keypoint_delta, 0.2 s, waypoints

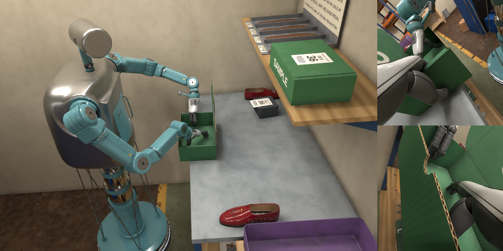R -52 1054 1231, 1 100 2, 71 -2 70, 96, tips 15 -36 106, 21 129 107, 4 130 108. L -56 1019 1405, 0 100 -10, -2 10 100, 8, tips 15 -39 122, 21 -61 124, 4 -62 125. Base. Camera 1901, -5 60 80, 100 8 0

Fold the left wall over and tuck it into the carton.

R500510497497498498496501499t499504503i500500500m501493504 L501499501500501505500500494t500506501i500497500m500496500 B500500500
